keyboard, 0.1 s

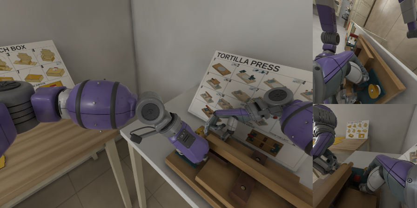R 196 387 332, -45 80 -40, -71 -5 70, 15, tips 15 26 124, 15 67 126, 7 44 74, -10 40 66. L 117 385 255, 36 87 34, -69 0 73, 0, tips 15 -40 124, 18 -51 126, 6 -44 68, -10 -41 61. Base. Camera 443, 0 59 81, 100 0 0

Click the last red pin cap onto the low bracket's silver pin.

R> a4 s4 L> index 0 -1 0
